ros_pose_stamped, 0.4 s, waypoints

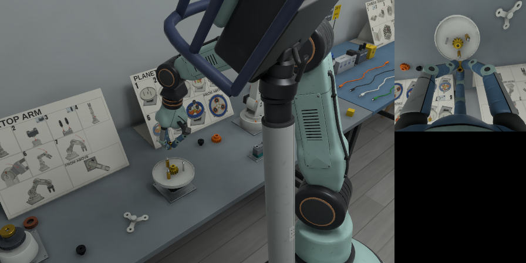R 406 157 966, 11 5 -99, 58 81 11, 7, tips 0 -11 146, 10 6 146, -10 6 146. Base. Camera -298 575 1586, 65 -49 -58, -61 -80 -1
pose: {position: {x: 0.4058, y: 0.1568, z: 0.9658}, orientation: {x: 0.308, y: 0.950, z: 0.041, w: 0.045}}
gripper: {position: 0.0067}
thumb: {thumb_x: 0.0000, thumb_y: -0.0115, thumb_z: 0.1464}
index: {index_x: 0.0097, index_y: 0.0055, index_z: 0.1464}
middle: {middle_x: -0.0099, middle_y: 0.0057, middle_z: 0.1460}
base: {forward: 0.0000, left: 0.0000, turn_left: 0.000}

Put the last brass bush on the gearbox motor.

pose: {position: {x: 0.3813, y: 0.1267, z: 0.9316}, orientation: {x: 0.258, y: 0.966, z: 0.003, w: 0.003}}
gripper: {position: 0.0000}
thumb: {thumb_x: 0.0000, thumb_y: -0.0040, thumb_z: 0.1433}
index: {index_x: -0.0007, index_y: -0.0010, index_z: 0.1402}
middle: {middle_x: 0.0003, middle_y: 0.0002, middle_z: 0.1408}
base: {forward: 0.0000, left: -0.0001, turn_left: 0.000}
